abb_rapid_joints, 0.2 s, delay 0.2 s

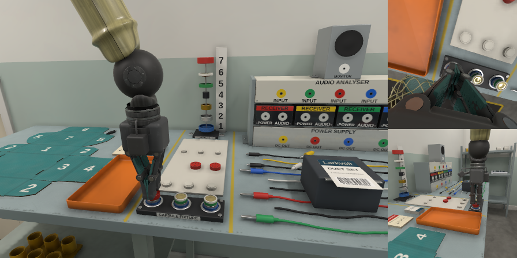R joints 136 3 -38 134 -105 24 103, 436 -480 52, 0 -1 -100, -45 -89 1, 0. Torso joints 616. Base. Camera 5 -450 316, 91 -27 -31, -29 -96 -3
MoveAbsJ [135.8,2.8,-37.7,134.4,-105.4,23.7,103.4], vmax, fine, tool0;
g_MoveTo 0.0;
Set_torso [615.6];
Set_base [0.0,0.0,0.0];

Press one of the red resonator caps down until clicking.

MoveAbsJ [136.4,1.8,-38.3,134.8,-107.3,24.8,105.2], vmax, fine, tool0;
g_MoveTo 0.5;
Set_torso [614.3];
Set_base [0.2,0.0,0.0];
